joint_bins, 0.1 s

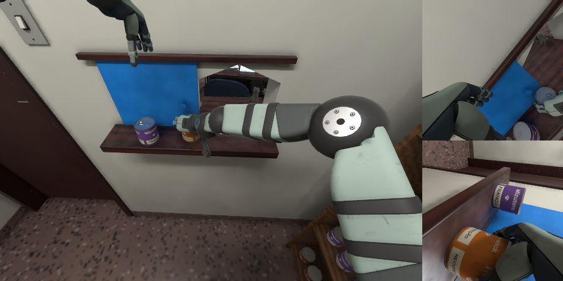R joints 123 -3 50 82 19 10 -92, 626 104 54, 73 -13 -67, 17 99 0, 81, tips 13 -10 103, 18 89 104, 3 90 105, -10 90 102. L joints 162 7 28 63 51 -55 -33, 548 185 340, 0 0 -100, -100 0 0, 81, tips 13 10 103, 18 -89 104, 3 -89 105, -11 -90 102. Torso joints 770. Camera 137 5 476, 71 3 -71, 5 -100 0

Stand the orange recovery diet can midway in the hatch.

128 128 128 128 128 128 128 233 128 130 128 128 125 128 128 126 128 128 125 128 128 128 128 128 128 128 128 255 128 128 128 128 128 128 128 128 128 128 128 128 128
